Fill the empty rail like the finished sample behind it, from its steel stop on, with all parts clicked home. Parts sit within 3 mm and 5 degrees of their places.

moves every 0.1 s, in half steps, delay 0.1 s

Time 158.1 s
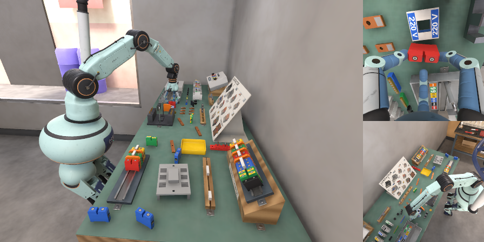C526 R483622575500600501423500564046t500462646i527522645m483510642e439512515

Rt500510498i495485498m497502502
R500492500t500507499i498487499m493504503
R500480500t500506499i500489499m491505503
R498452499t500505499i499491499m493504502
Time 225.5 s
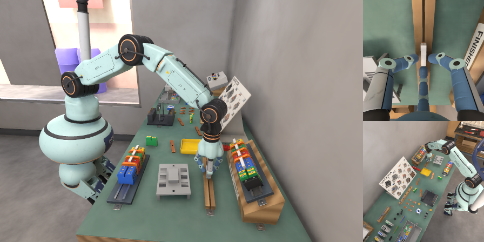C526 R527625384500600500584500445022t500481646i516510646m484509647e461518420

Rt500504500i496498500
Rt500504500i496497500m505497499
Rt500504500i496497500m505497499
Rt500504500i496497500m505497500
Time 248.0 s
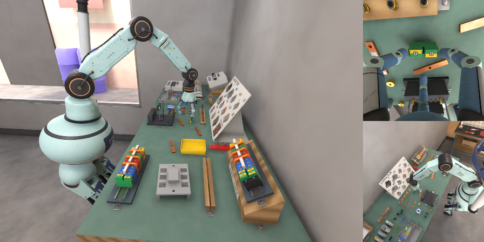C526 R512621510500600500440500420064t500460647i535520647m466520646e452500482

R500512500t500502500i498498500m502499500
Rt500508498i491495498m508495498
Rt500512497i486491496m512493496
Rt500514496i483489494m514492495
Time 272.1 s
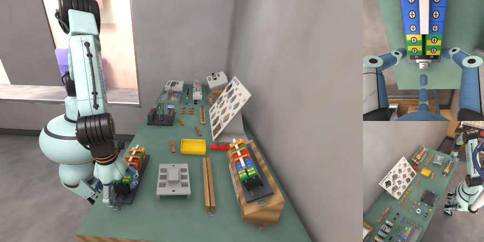C526 R451618356502599514583506445071t500457647i538522647m463521646e425491403

R518472497482502497500
R528482497480500496500
R534492497480500496500
R534498497487500496500
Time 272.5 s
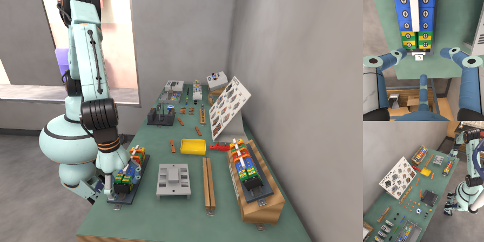C526 R454613355505600501583497445074t500452647i538522647m463521646e425487409

R534506499493502496500t500508500
R525514499495504496500t500514499
R518520501t500520499
R516532502t500525499
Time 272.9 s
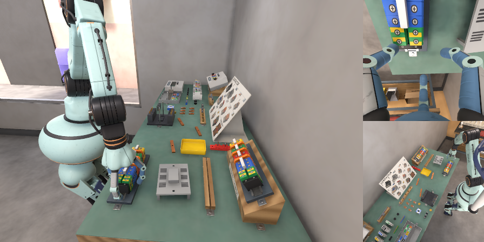C526 R458613354504600496584494447081t500441646i538522647m463521646e426487410

R516542502t500528498
R516550502t500531498
R518554501t500533498
R521552500t500534497
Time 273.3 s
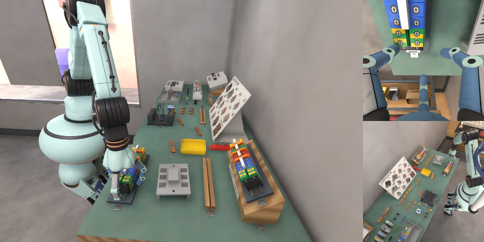C526 R457614354499600498584499446079t500444645i538522647m463521646e428489408

R523550500t500536497
Rt500537497
R525550501493502479500t500538497
Rt500538496
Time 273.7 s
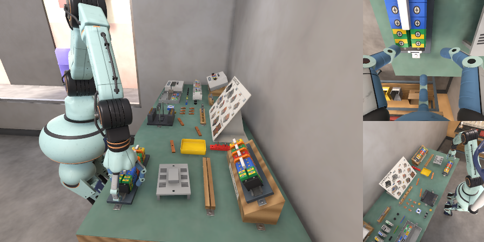C526 R456614354497600498584501445079t500445645i538522647m463521646e428490408

R522550502
hold
Rt500540495
hold
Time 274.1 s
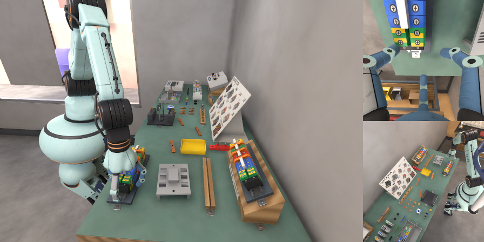C526 R457615354497600498583502444080t500443646i538522647m463521646e429490408

Rt500541495
Rt500541494
R505502495498500499500t500520496
Rt500515498
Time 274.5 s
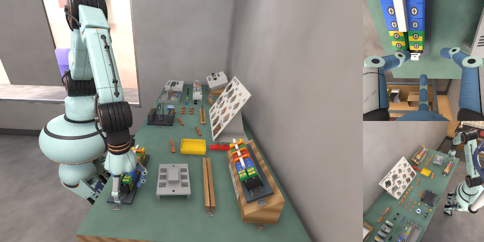C526 R457616355495600501584504446056t500478642i538522647m463522646e429491407

Rt500488504
Rt500479505
Rt500479504
R498500499t500485502
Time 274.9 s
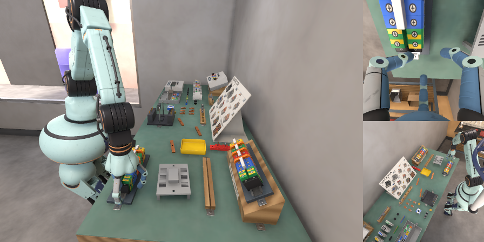C526 R457616354497600500584503446063t500469645i538522647m463522646e429491407

Rt500486502
R497502503t500486502
R497498503t500485502
R499474504t500484501
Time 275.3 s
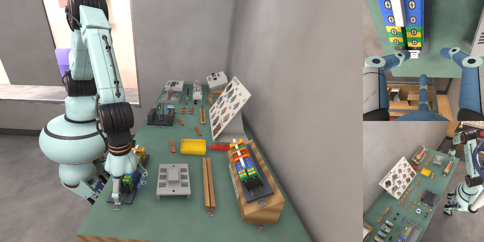C526 R458616353497600499584502446067t500463646i538522647m463522646e429491407

R501452504t500484501
R502460501t500498500
R501486498t500506500
R501500498t500508500
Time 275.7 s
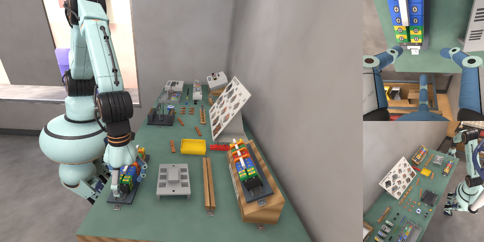C526 R458609354497600499584502445074t500451647i538522647m463522646e427488410

hold
hold
R503504503497500495500
R508510502495500488500
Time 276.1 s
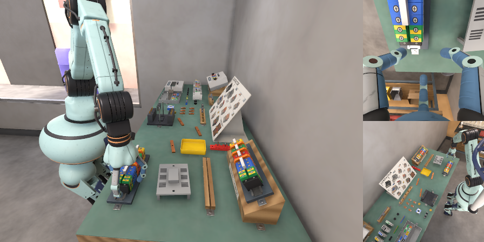C526 R458610354498600499584501445071t500456647i538522647m463522646e427487410

R508512502496500486500
R504512501496500491500
R502514501497500495500
R499518502
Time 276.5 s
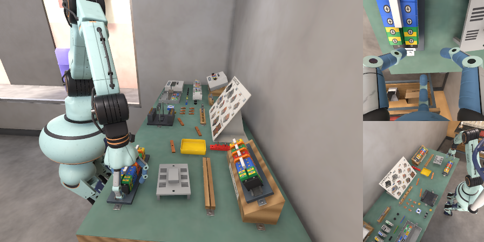C526 R459612354505600496584493445071t500456647i538522647m463522646e426487410

R499518502
R500518500
R500520500
R500528500
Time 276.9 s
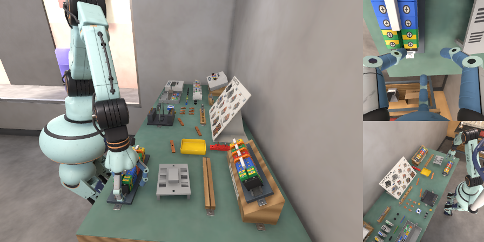C526 R459615354505600496584494445070t500457646i538522647m463522646e427488409

R502536501
R502542499
Rt500497503
R505538497
